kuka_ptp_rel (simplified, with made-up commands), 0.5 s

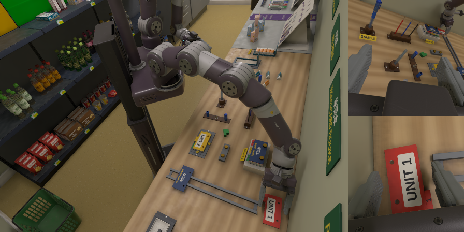R joints 53 76 15 53 -60 42 -59, 281 -698 38, -36 -49 -79, -81 59 1, 70. L joints 26 13 54 127 -86 -73 6, 299 65 258, 41 -87 -29, -81 -49 33, 94. Torso joints 837. Base. Camera 11 -915 813, 4 71 -71, 96 -22 -17

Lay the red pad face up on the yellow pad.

R: PTP_REL {A1 0.72, A2 5.72, A3 -2.45, A4 -4.88, A5 1.20, A6 0.30, A7 -2.23}
R: GRIP(64.0)
L: PTP_REL {A1 0.17, A2 0.03, A3 0.01, A4 -0.01, A5 -0.17, A6 0.01, A7 -0.03}
